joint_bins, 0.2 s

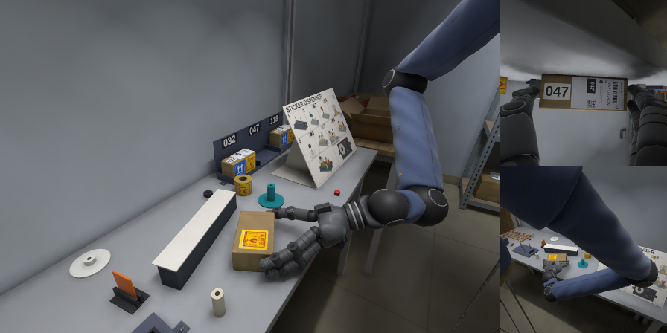R joints 29 43 -105 112 69 -34 -58, 584 -125 38, 91 20 -37, -22 98 1, 152, tips 0 -90 176, 15 88 178, -15 93 177. Torso joints 910. Base. Camera 487 318 458, 28 -85 -45, -95 -30 -3

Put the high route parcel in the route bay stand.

128 128 128 128 128 128 128 255 128 127 128 128 124 128 128 125 128 128 128 128 128
